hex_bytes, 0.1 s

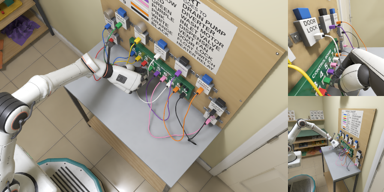R -12 1242 635, 48 71 52, 73 0 -68, 0, tips 21 59 178, 24 74 179, 9 64 89, -15 61 80, -31 60 72. Base. Camera 1368, -1 92 38, 100 1 0

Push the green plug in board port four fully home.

80480A80D800800800FFF800800800800800800800800800800800800800800800800800800
